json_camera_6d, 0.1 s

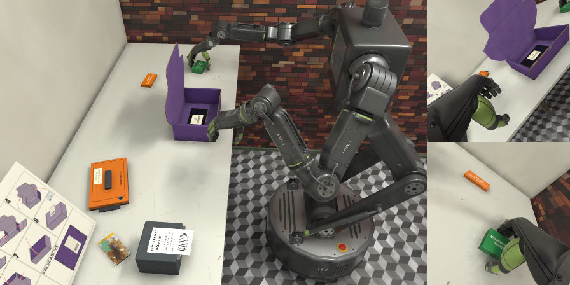R -69 -373 1716, 1 74 67, -95 -21 24, 76, tips 15 1 125, 21 92 125, 4 92 125, -12 93 122, -28 94 107. L 41 -16 1133, -6 70 71, 91 33 -25, 52, tips 15 -13 124, 21 -80 125, 4 -80 125, -13 -80 122, -27 -83 109. Base. Camera 1711, -2 -73 -68
{"right": {"position": [-0.069, -0.373, 1.716], "rotation": [-0.324, 0.640, -0.697, -0.946, -0.212, 0.245], "gripper": 0.076, "thumb": [0.015, 0.001, 0.125], "index": [0.021, 0.092, 0.125], "middle": [0.004, 0.092, 0.125], "ring": [-0.012, 0.093, 0.122], "little": [-0.028, 0.094, 0.107]}, "left": {"position": [0.041, -0.016, 1.133], "rotation": [0.404, -0.631, 0.662, 0.913, 0.325, -0.247], "gripper": 0.052, "thumb": [0.015, -0.013, 0.124], "index": [0.021, -0.080, 0.125], "middle": [0.004, -0.080, 0.125], "ring": [-0.013, -0.080, 0.122], "little": [-0.027, -0.083, 0.109]}, "base": [0.000, 0.000, 0.000]}

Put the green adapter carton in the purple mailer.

{"right": {"position": [-0.069, -0.373, 1.716], "rotation": [-0.323, 0.639, -0.698, -0.946, -0.212, 0.245], "gripper": 0.068, "thumb": [0.015, 0.005, 0.125], "index": [0.021, 0.087, 0.125], "middle": [0.004, 0.087, 0.125], "ring": [-0.012, 0.088, 0.122], "little": [-0.028, 0.084, 0.109]}, "left": {"position": [0.041, -0.016, 1.133], "rotation": [0.404, -0.632, 0.661, 0.913, 0.326, -0.246], "gripper": 0.052, "thumb": [0.015, -0.013, 0.124], "index": [0.021, -0.081, 0.125], "middle": [0.004, -0.080, 0.125], "ring": [-0.013, -0.081, 0.122], "little": [-0.028, -0.082, 0.109]}, "base": [0.000, 0.000, 0.000]}
